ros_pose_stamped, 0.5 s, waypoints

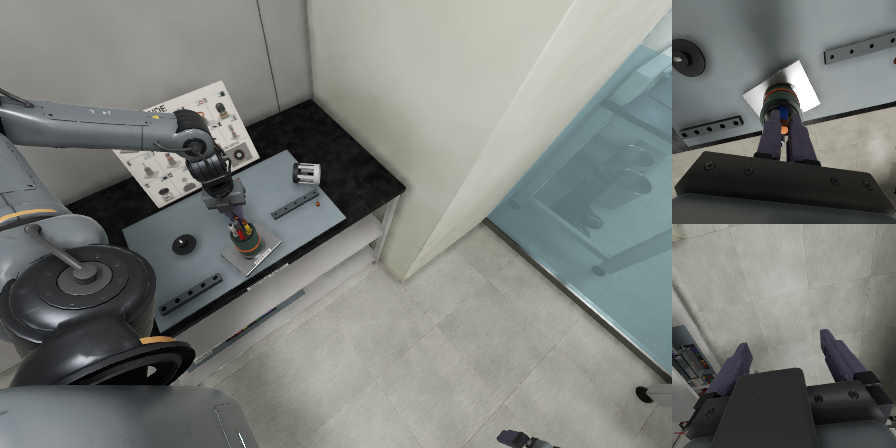R 455 -300 837, 0 0 -100, 0 -100 0, 94. L 211 565 961, 0 0 -100, 91 -42 0, 14. Base. Head 55 59. Camera 199 55 1624, 29 42 -86, 82 -58 0
right_pose: {position: {x: 0.4548, y: -0.2997, z: 0.8371}, orientation: {x: -1.000, y: 0.000, z: 0.000, w: 0.001}}
right_gripper: {position: 0.0940}
left_pose: {position: {x: 0.2110, y: 0.5653, z: 0.9611}, orientation: {x: 0.842, y: 0.540, z: 0.000, w: 0.001}}
left_gripper: {position: 0.0136}
base: {forward: 0.0000, left: 0.0000, turn_left: 0.000}
head: {pan: 0.954, tilt: 1.037}

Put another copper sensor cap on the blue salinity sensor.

right_pose: {position: {x: 0.4544, y: -0.3005, z: 0.8375}, orientation: {x: -1.000, y: 0.000, z: 0.000, w: 0.000}}
left_pose: {position: {x: 0.2112, y: 0.5654, z: 0.9460}, orientation: {x: 0.844, y: 0.536, z: 0.001, w: 0.000}}
left_gripper: {position: 0.0003}
base: {forward: 0.0001, left: 0.0000, turn_left: 0.000}
